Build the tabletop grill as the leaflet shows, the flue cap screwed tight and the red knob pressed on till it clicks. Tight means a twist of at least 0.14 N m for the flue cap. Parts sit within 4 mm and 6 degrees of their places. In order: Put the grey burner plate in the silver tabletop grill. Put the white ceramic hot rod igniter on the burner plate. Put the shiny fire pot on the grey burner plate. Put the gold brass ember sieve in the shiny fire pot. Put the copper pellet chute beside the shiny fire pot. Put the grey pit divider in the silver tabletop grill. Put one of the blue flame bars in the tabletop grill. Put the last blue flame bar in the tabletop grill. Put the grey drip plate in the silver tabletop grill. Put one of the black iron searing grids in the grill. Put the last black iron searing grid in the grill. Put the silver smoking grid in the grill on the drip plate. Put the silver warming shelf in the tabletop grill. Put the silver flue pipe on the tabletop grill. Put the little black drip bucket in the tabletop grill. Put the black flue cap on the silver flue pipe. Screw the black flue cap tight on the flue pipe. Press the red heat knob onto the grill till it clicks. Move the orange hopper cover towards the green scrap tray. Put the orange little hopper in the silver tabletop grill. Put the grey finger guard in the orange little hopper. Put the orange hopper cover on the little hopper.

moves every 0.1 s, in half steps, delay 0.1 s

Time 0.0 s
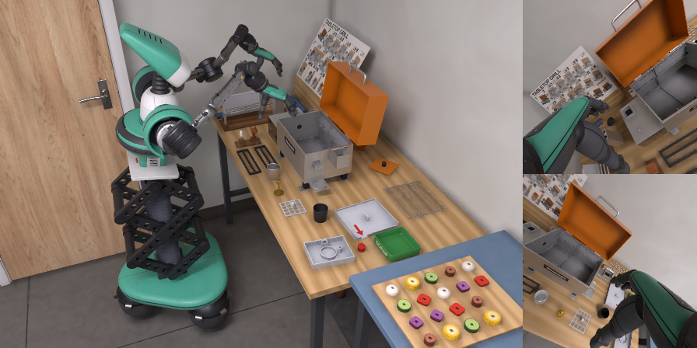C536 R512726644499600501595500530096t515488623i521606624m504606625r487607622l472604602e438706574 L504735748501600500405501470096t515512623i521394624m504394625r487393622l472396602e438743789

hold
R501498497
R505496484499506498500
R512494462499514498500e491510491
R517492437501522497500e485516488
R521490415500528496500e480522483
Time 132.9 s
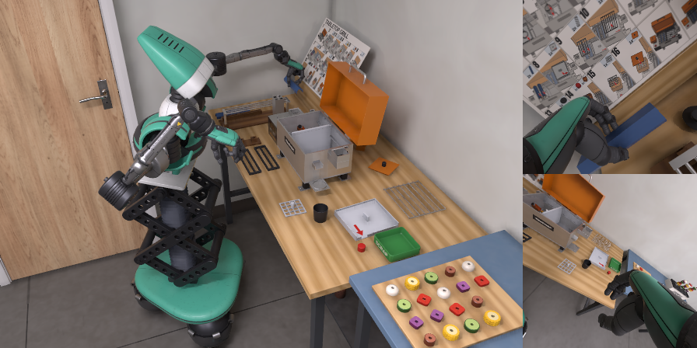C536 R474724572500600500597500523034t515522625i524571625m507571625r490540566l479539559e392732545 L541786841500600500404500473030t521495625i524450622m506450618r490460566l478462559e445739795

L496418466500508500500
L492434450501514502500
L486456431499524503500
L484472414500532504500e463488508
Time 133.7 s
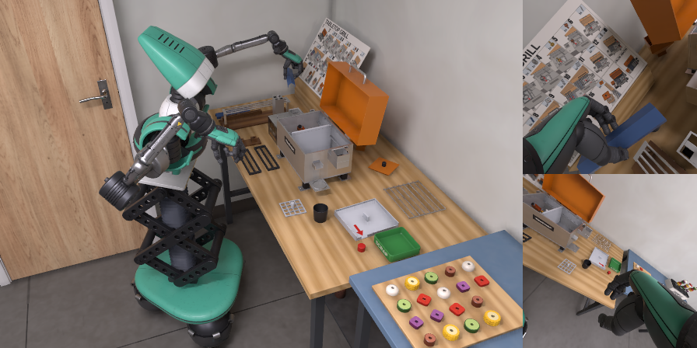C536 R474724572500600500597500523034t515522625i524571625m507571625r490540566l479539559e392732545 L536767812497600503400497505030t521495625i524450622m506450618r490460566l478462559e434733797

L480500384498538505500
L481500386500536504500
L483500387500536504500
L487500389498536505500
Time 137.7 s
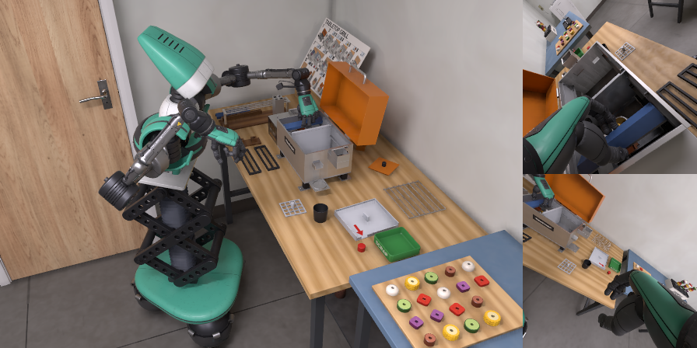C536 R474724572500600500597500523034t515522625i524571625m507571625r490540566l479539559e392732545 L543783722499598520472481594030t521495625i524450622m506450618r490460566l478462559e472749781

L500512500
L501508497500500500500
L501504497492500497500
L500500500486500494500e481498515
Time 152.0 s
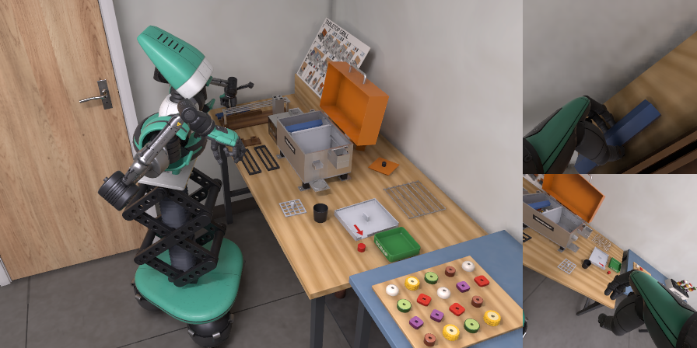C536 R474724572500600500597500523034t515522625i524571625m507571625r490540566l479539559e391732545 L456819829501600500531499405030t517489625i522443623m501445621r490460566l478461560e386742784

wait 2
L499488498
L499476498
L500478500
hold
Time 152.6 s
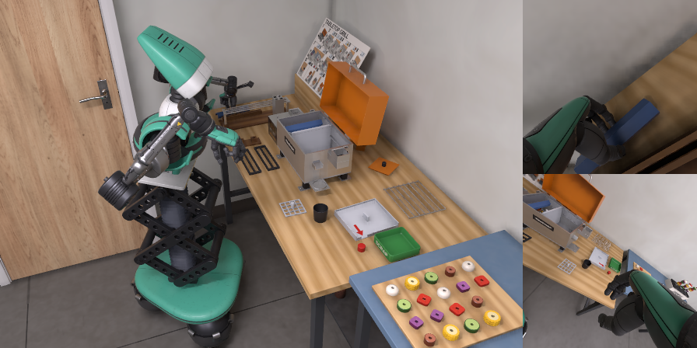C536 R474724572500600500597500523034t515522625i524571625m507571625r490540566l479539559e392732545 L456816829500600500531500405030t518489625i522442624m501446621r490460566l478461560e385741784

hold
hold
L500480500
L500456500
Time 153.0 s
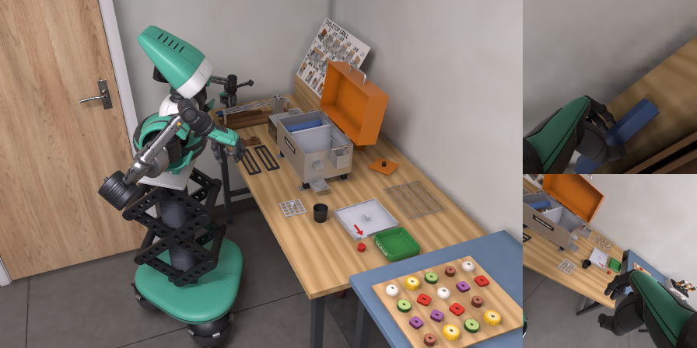C536 R474724572500600500597500523034t515522625i524571625m507571625r490540566l479539559e392732545 L456815829500600500532500405030t519489625i522442624m501446621r490460566l478461560e385741783

L500428500e485492490
L500412500e485494488
L500404500e488492490
L500404500e492490493
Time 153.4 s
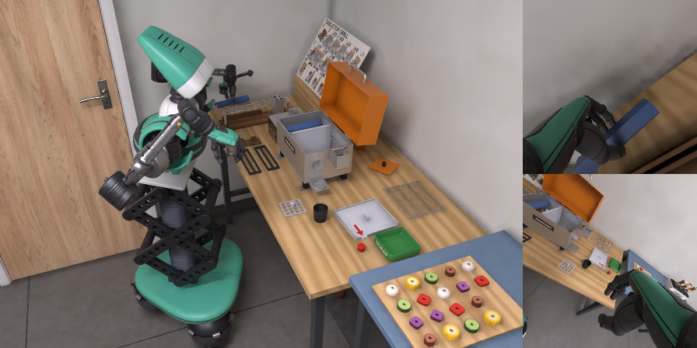C536 R474724572500600500597500523034t515522625i524571625m507571625r490540566l479539559e392732545 L456798829500600500532500405030t519489625i522442624m501446621r490460566l478461560e382739781

L502402499e496488497
L500404500e500490500
L501402502e505490504
L501406502
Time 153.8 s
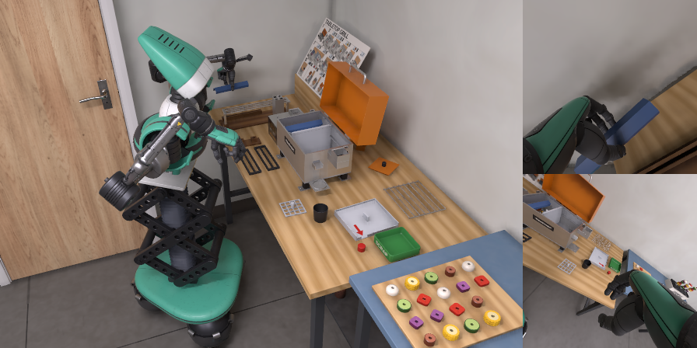C536 R474724572500600500597500523034t515522625i524571625m507571625r490540566l479539559e392732545 L456778829500600500532500405030t519489625i522442624m501446621r490460566l478461560e382737781

L502422499
L502446499
L500472500
hold
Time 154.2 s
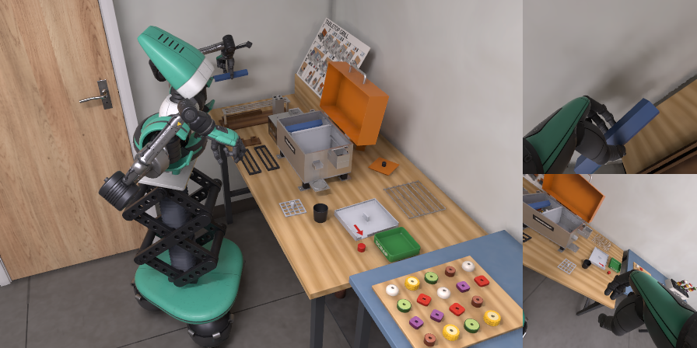C536 R474724572500600500597500523034t515522625i524571625m507571625r490540566l479539559e392732545 L456766829500600500532500405030t519489625i522442624m501446621r490460566l478461560e383735782

L500498500
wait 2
B502496500
B505490500
B509482500
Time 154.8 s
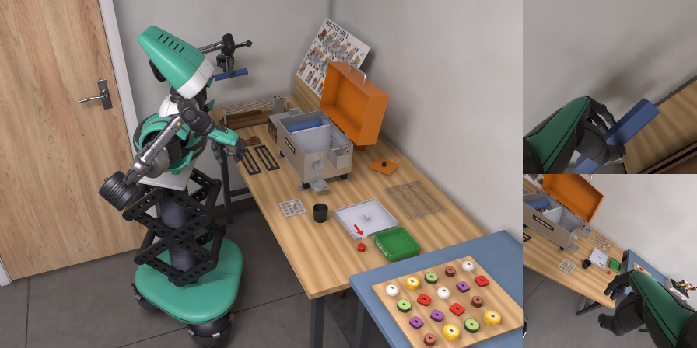C536 R474724572500600500597500523034t515522625i524571625m507571625r490540566l479539559e392732544 L456766829500600500532500405030t519489625i522442624m501446621r490460566l478461560e383735782

B512474500
B516467500
B519461500
B522455501
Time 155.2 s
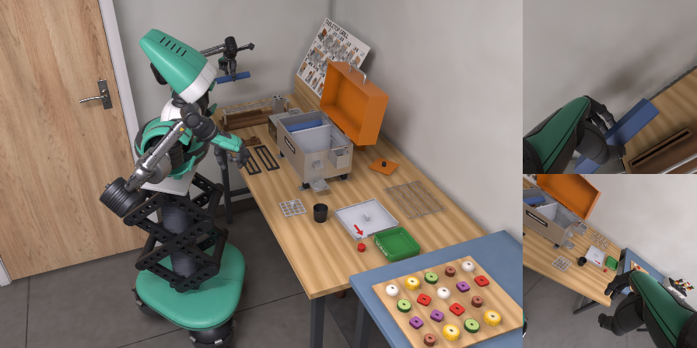C536 R478724559500600500597500523034t515522625i524571625m507571625r490540566l479539559e397732529 L461766816500600500532500405030t519489625i522442624m501446621r490460566l478461560e389735767

B525449501
B527444500
B529440500
B530437501
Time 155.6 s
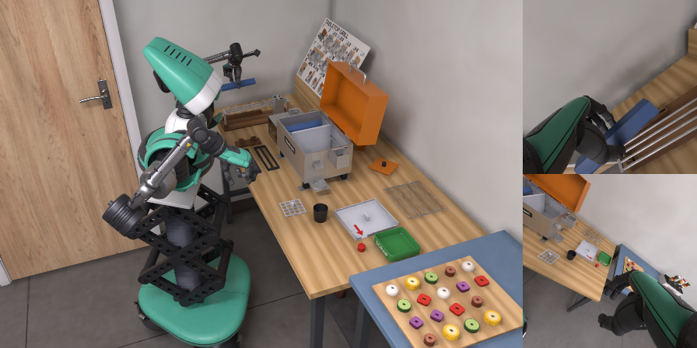C536 R485724540500600500597500524034t515522625i524571625m507571625r490540566l479539559e403732512 L467766797500600500532500405030t519489625i522442624m501446621r490460566l478461560e395735750

B532435501
B532434500
B533434500
B532434501
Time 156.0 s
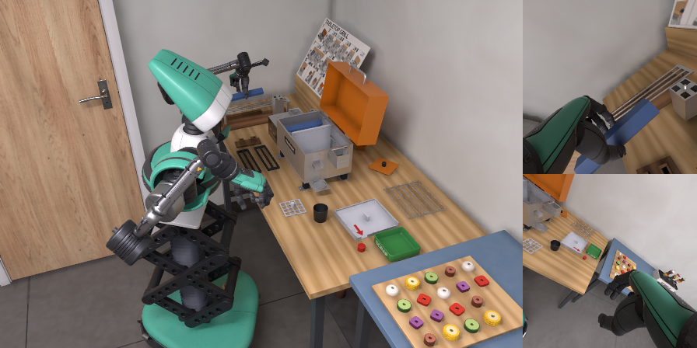C536 R497724508500600500597500524034t515522625i524571625m507571625r490540566l479539559e416732477 L479766765500600500532500405030t519489625i522442624m501446621r490460566l478461560e407735714

B531435501
B530438500
B529441500
B527445501
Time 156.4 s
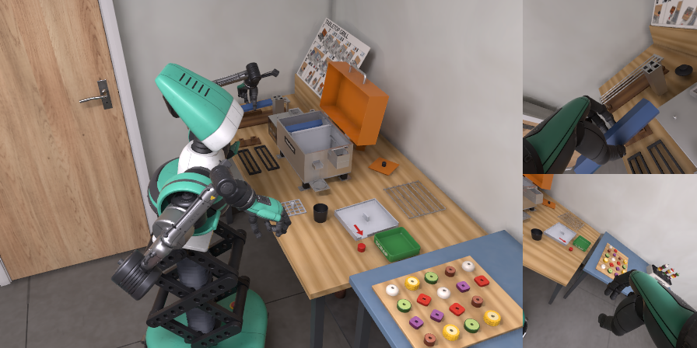C536 R507724479500600500597500524034t515522625i524571625m507571625r490540566l479539559e426732450 L488765737500600500532500405030t519489625i522442624m501446621r490460566l478461560e417735687

B524450501
B521456500
B518462500
B515469500
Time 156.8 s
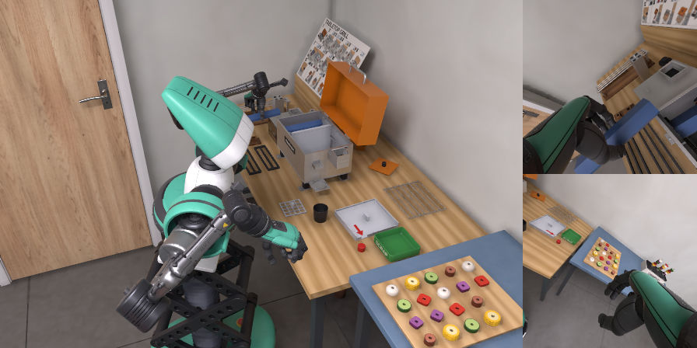C536 R515724458500600500597500524034t515522625i524571625m507571625r490540566l479539559e433732430 L496765716500600500532500405030t519489625i522442624m501446621r490460566l478461560e423735667

B512477500
B508484500
B504491500
hold
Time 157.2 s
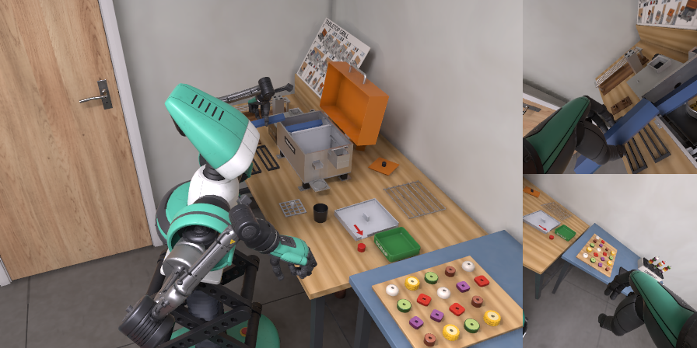C536 R518724449499600500597500524034t515522625i524571625m507571625r490540566l479539559e436732422 L499765706500600500532500405030t519489625i522442624m501446621r490460566l478461560e426735659

hold
hold
hold
hold
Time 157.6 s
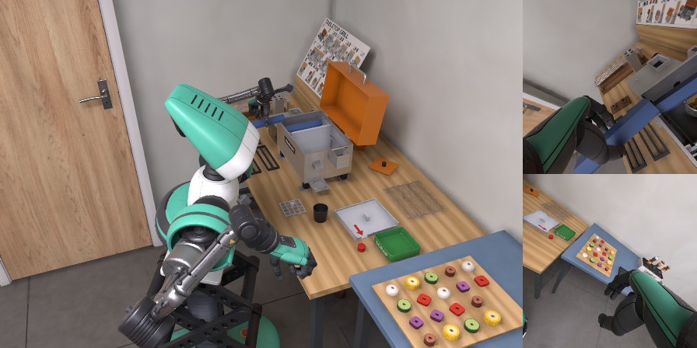C536 R518724450500600500597500524034t515522625i524571625m507571625r490540566l479539559e436732422 L499766707500600500532500405030t519489625i522442624m501446621r490460566l478461560e426735659

hold
hold
hold
hold
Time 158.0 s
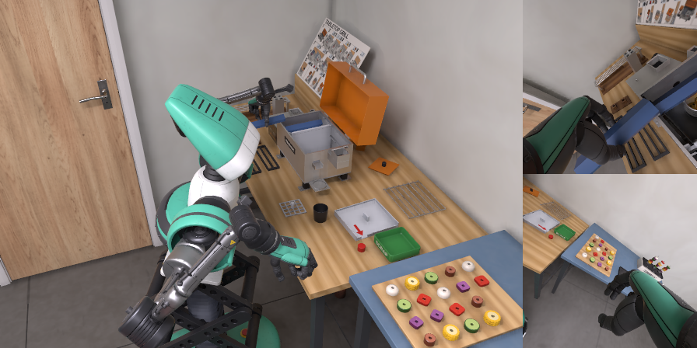C536 R518724449500600500597500524034t515522625i524571625m507571625r490540566l479539559e436732422 L499765706500600500532500405030t519489625i522442624m501446621r490460566l478461560e426735659

hold
L521498505497502499500
L545498512496504497500
L574500520494508497500e557484535
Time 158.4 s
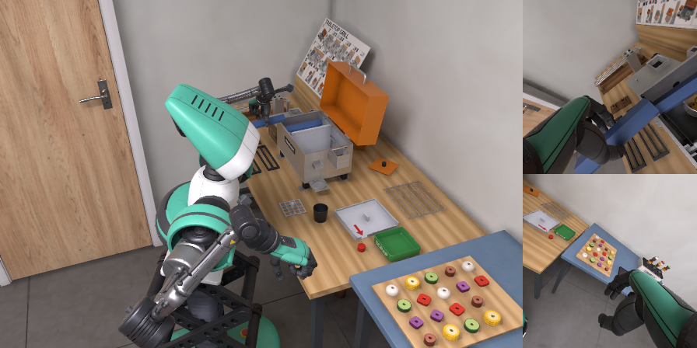C536 R518724449500600500597500524034t515522625i524571625m507571625r490540566l479539559e436732422 L502765707500600499531499405030t519489625i522442624m501446621r490460566l478461560e430735662

L594500525493508495500e572472539
L604500526493510495500e582486540
L605498528492510493500
L603500527492510493500
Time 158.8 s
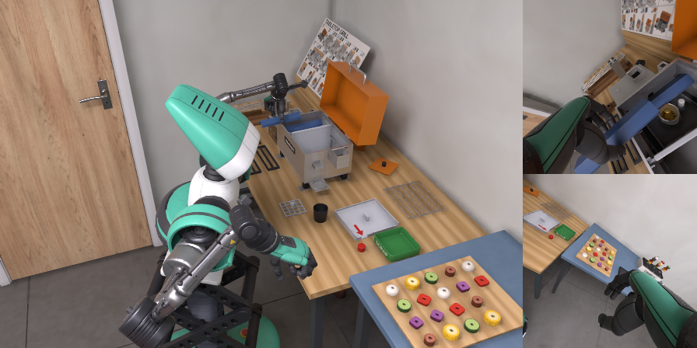C536 R518724449500600500597500524034t515522625i524571625m507571625r490540566l479539559e436732422 L518766711503600494526493404030t519489625i522442624m501446621r490460566l478461560e442731668

L598504527492510493500
L589512523493508495500
L576518521495508494500
L552524513
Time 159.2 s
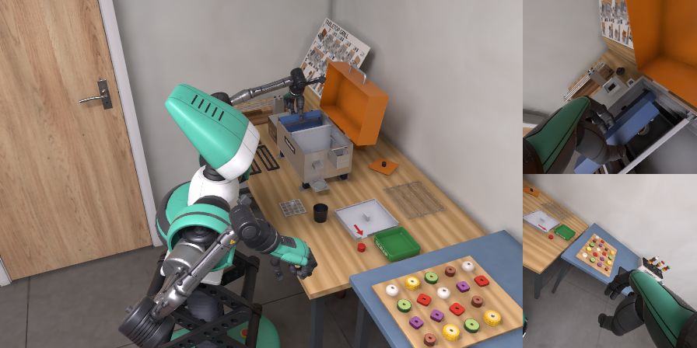C536 R518724449500600500597500524034t515522625i524571625m507571625r490540566l479539559e436732422 L541767717506599486519485403030t519488625i522442624m501446620r490460566l478461560e463733674

L527526508
L508516503
hold
hold
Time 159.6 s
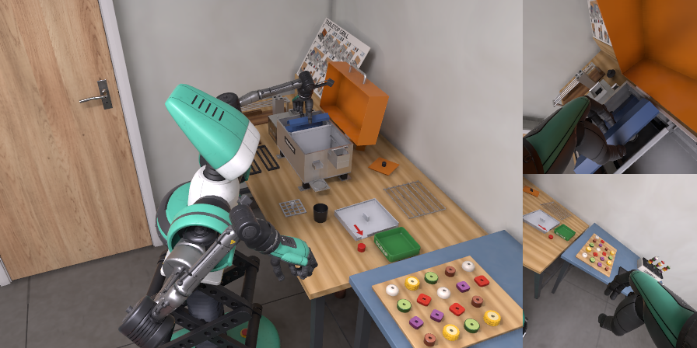C536 R518724449500600500597500524034t515522625i524571625m507571625r490540566l479539559e436732422 L546772718507599485517484403030t519488625i522442624m501446620r490460566l478461560e466733674

hold
hold
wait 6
L495504496
L493510490503502501500
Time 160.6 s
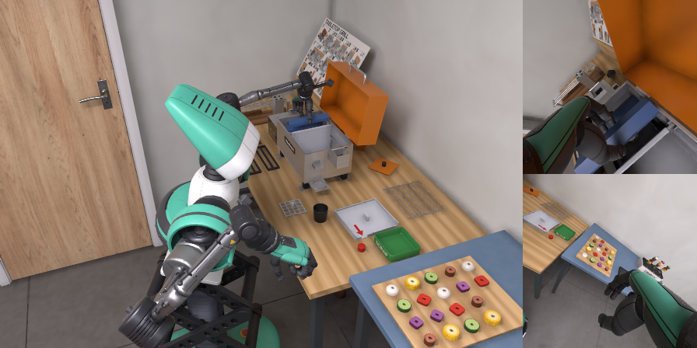C536 R518724449500600500597500524034t515522625i524571625m507571625r490540566l479539559e436732422 L546772718508599486517484403030t519488625i522442624m501446620r490460566l478461560e466733674

L494514492
L497514499
L500518500
L500524500
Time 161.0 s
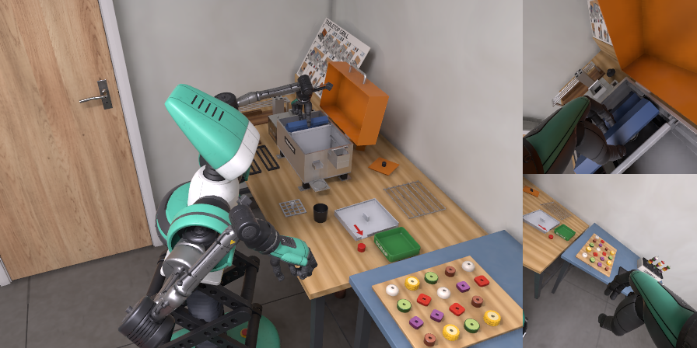C536 R518724449500600500597500524034t515522625i524571625m507571625r490540566l479539559e436732422 L545775717507599487516486402030t519488625i522442624m501446620r490460566l478461560e464733674

L500528500
L500526500
L500520500
L500514500
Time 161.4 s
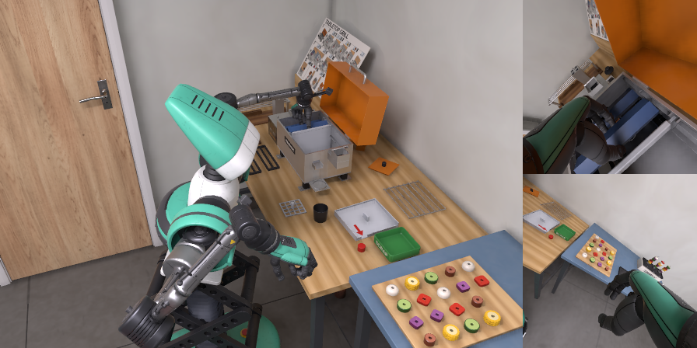C536 R518724449500600500597500524034t515522625i524571625m507571625r490540566l479539559e436732422 L545781717507599487516486402030t519488625i522442624m501446620r490460566l478461560e463733674

L500508500
hold
hold
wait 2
L501504497513500502500
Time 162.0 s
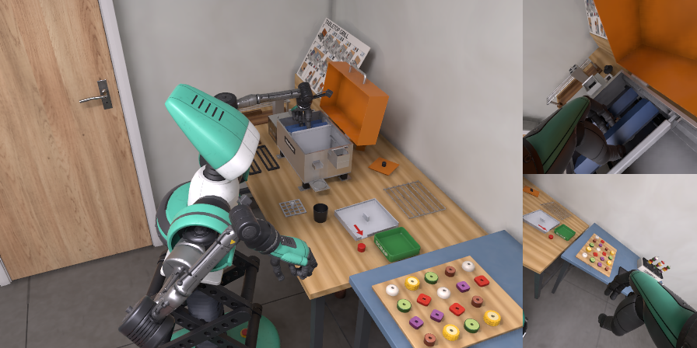C536 R518724449500600500597500524034t515522625i524571625m507571625r490540566l479539559e436732422 L545782717507599487516486402030t519488625i522442624m501446620r490460566l478461560e463733674

L502508495523500506500
L500510496519500506500
L500508500
L500508500
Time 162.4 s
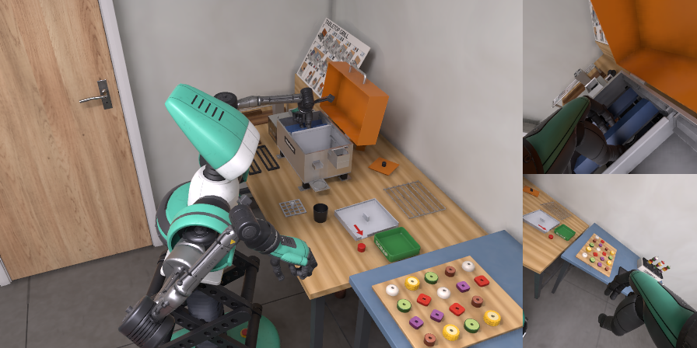C536 R518724449500600500597500524034t515522625i524571625m507571625r490540566l479539559e436732422 L545784717504600498516497401030t519488625i522442624m501446620r490460566l478461560e463733674

L500506500
L500506500
hold
L499504498
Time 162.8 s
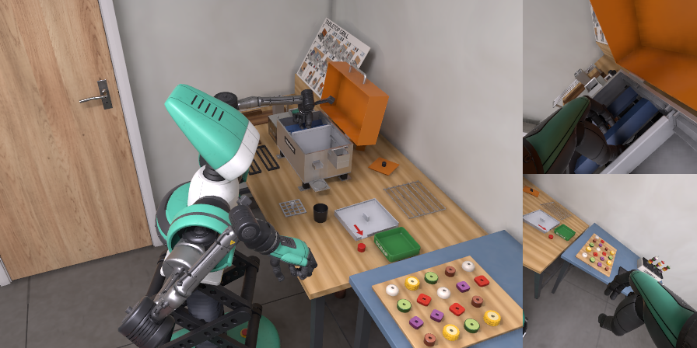C536 R518724449500600500597500524034t515522625i524571625m507571625r490540566l479539559e436732422 L546785717504600498516498401029t519489625i522442624m502446620r490460566l478461560e464733674

L501504497
L501506497497500499500
hold
L500506500496500497500
L500508500
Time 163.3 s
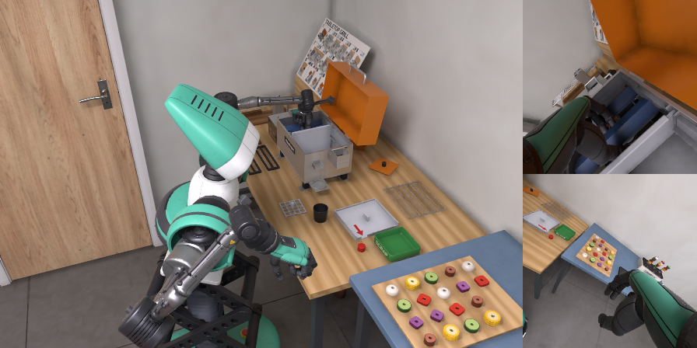C536 R518724449500600500597500524034t515522625i524571625m507571625r490540566l479539559e436732422 L545785717504600498516497401029t519489625i522442624m502446620r490460566l478461560e464733674

hold
L500508500496500500500
hold
L502508499497500499500
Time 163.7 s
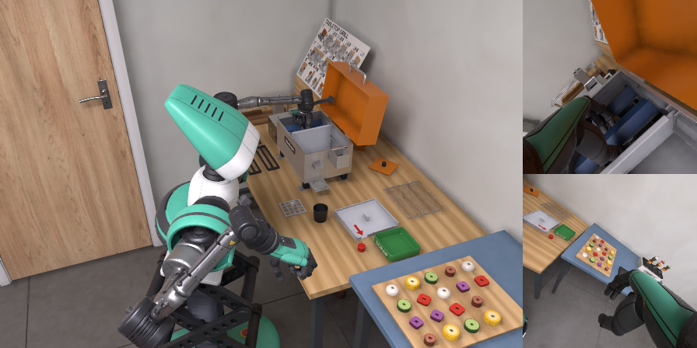C536 R518724449500600500597500524034t515522625i524571625m507571625r490540566l479539559e436732422 L545785717505600497516496401029t519489625i522442624m502446620r490460566l478461560e463733674

hold
hold
L500504500501500502500
L501502497505500504500
L501504497506500503500
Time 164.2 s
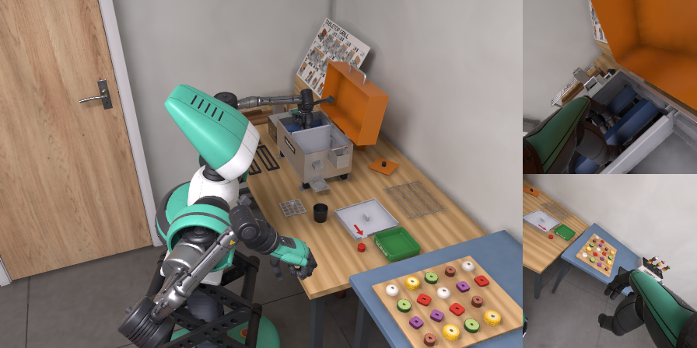C536 R518724449500600500597500524034t515522625i524571625m507571625r490540566l479539559e436732422 L545785717504600497516496401029t519489625i522442624m502446620r490460566l478461560e464733674

L503504496506500503500
hold
hold
hold
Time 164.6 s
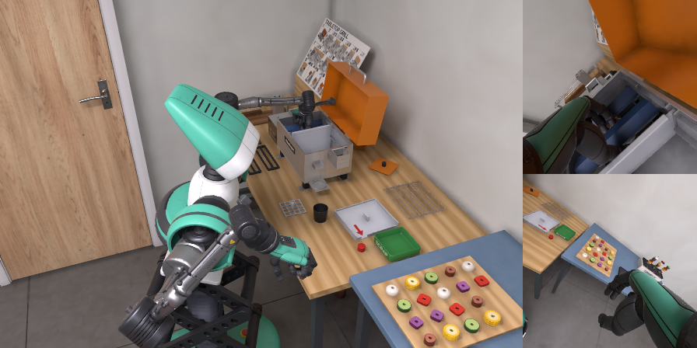C536 R518724449500600500597500524034t515522625i524571625m507571625r490540566l479539559e436732422 L545785717502600500516500401029t519489625i522442623m502446620r490460566l478461560e464733674

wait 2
L501502497500500500500
L501500497497500499500
hold
L501500497499498498500
hold
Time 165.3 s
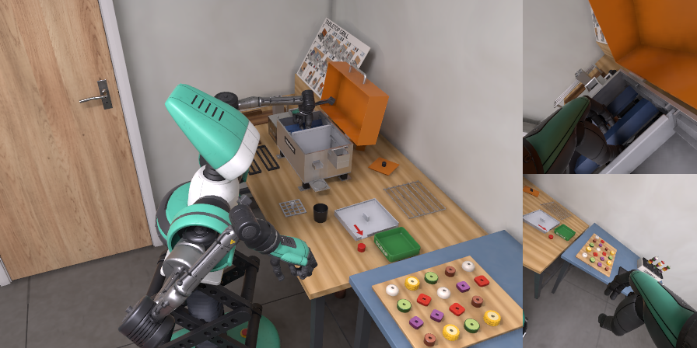C536 R518724449500600500597500524034t515522625i524571625m507571625r490540566l479539559e436732422 L545785717503600499517498401030t519489625i522442624m502446620r490460566l478461560e464732674

hold
Lt496503500i500496500m499497503
Lt494517498i500493499m499495503
Lt494520497i500493499m498494504
L501500497t494521497i500496500m498493504
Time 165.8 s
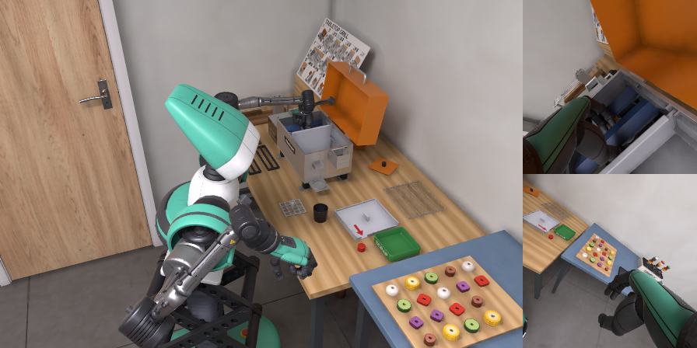C536 R518724449500600500597500524034t515522625i524571625m507571625r490540566l479539559e436732422 L545785717503600499518499402035t517492626i522438623m502446622r490460566l478461560e464732674

Li500502501m497490505
Lt495515497i500505501m497486505
Lt496514497i500506501m497487504
Lt496515496i500503500m498489502
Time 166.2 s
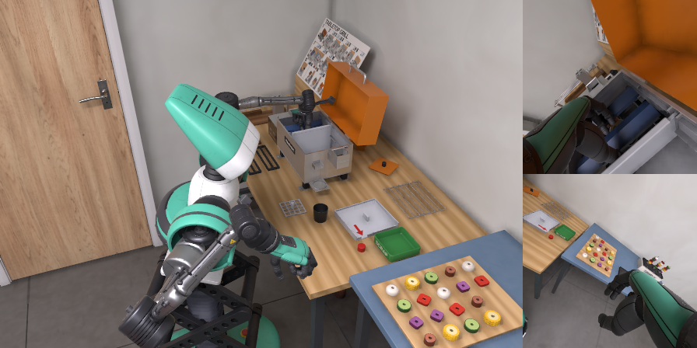C536 R518724449500600500597500524034t515522625i524571625m507571625r490540566l479539559e436732422 L545785718503600499518499402039t513496626i522439624m501446623r490460566l478461560e464733674

Lt495516496i500500499m498490501
Lt495517495i500498499m498490501
Lm498489502
Lt496518494m497488504
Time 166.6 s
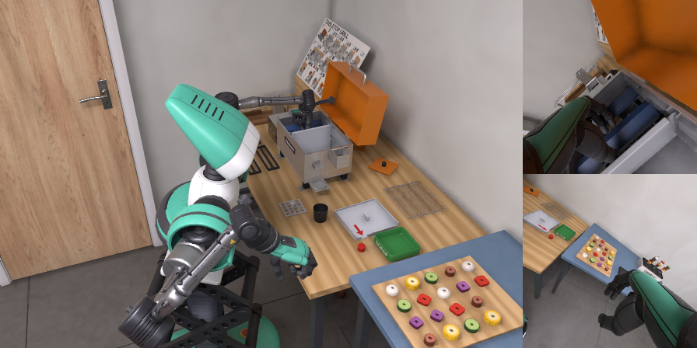C536 R518724449500600500597500524034t515522625i524571625m507571625r490540566l479539559e436732422 L545785717503600499518499402040t510498626i522440623m502446620r490460566l478461560e464733674

Lt499512496m497488505
Lt502497497m497489505
Lt503498497m497489505
Lt504498497m497490505
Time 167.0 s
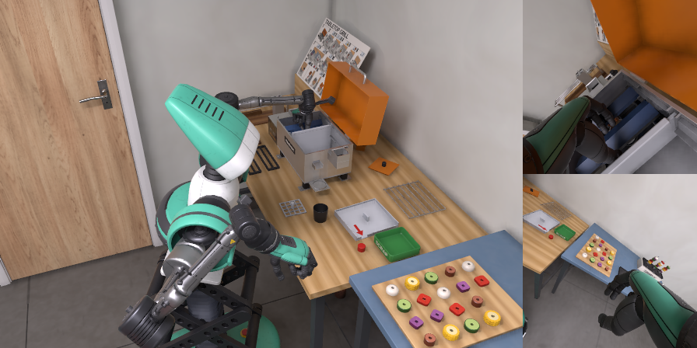C536 R518724449500600500597500524034t515522625i524571625m507571625r490540566l479539559e436732422 L545785717503600499518499402033t511491625i522439623m501445621r490460566l478461560e464733674

Lt504496497
L500502496500502500500t504495498m498492505
Lt503494498
Lt503496498m497492504
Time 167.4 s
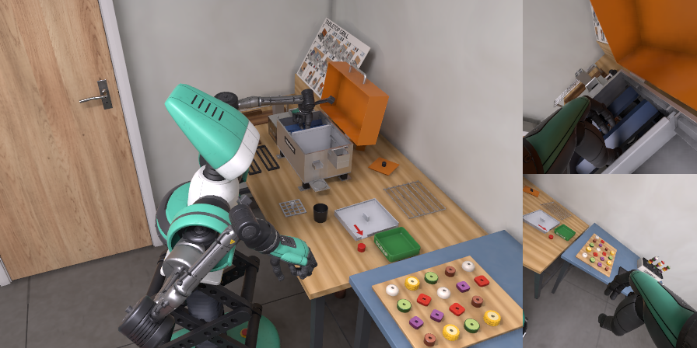C536 R518724449500600500597500524034t515522625i524571625m507571625r490540566l479539559e436732422 L545785717503600498517497401032t512489624i522439623m501444623r490460566l478461560e464732674

Lt502500499
Lt501504500m497493503
hold
hold
